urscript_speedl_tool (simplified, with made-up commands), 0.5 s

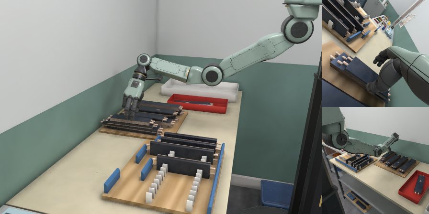R -122 517 1389, -14 99 3, -27 -1 -96, 75, tips 19 9 149, 31 103 150, 9 103 150, -13 49 79. Base. Camera 1443, 1 33 94, 100 -2 0

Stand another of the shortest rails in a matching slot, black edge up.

speedl(in_tool([-0.025, -0.013, 0.004, 0.00, 0.00, 0.00]), a=5)
rq_move(90)
set_thumb([0.000, 0.000, 0.000])
set_index([0.000, 0.000, 0.000])
set_middle([0.000, 0.000, 0.000])
set_ring([0.000, 0.000, 0.000])
set_base([0.000, 0.000, 0.000])
